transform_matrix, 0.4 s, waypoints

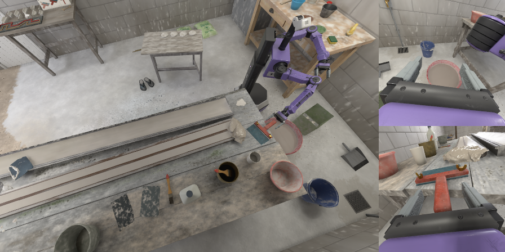R 32 -782 803, -67 -72 -18, -73 68 0, 94. L 454 -218 884, 8 -94 -34, -100 -9 0, 94. Base. Camera -490 -1516 2030, -15 41 -90, 97 23 -5
right matrix: -0.127 -0.733 -0.669 0.032 -0.130 0.681 -0.721 -0.782 0.983 -0.005 -0.181 0.803; gripper: 0.094
left matrix: 0.026 -0.996 0.081 0.454 -0.342 -0.086 -0.936 -0.218 0.939 -0.003 -0.343 0.884; gripper: 0.094
base: 0.000 0.000 0.000

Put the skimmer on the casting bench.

right matrix: -0.122 -0.781 -0.612 0.062 -0.150 0.624 -0.767 -0.753 0.981 -0.001 -0.194 0.876
left matrix: 0.026 -0.996 0.081 0.454 -0.341 -0.086 -0.936 -0.217 0.940 -0.003 -0.342 0.884
